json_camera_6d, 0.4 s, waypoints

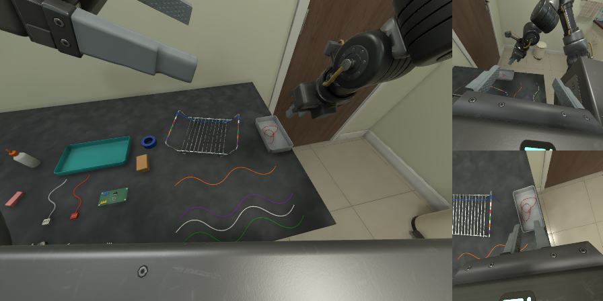R 196 -106 423, -8 12 99, 99 -13 10, 26. L -47 -121 154, 88 12 46, 15 85 -51, 110. Camera 1262, 0 -59 -81
{"right": {"position": [0.196, -0.106, 0.423], "rotation": [-0.143, -0.983, 0.112, 0.986, -0.133, 0.096], "gripper": 0.026}, "left": {"position": [-0.047, -0.121, 0.154], "rotation": [0.448, -0.514, -0.732, 0.150, 0.850, -0.505], "gripper": 0.110}}

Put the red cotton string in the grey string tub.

{"done": true}
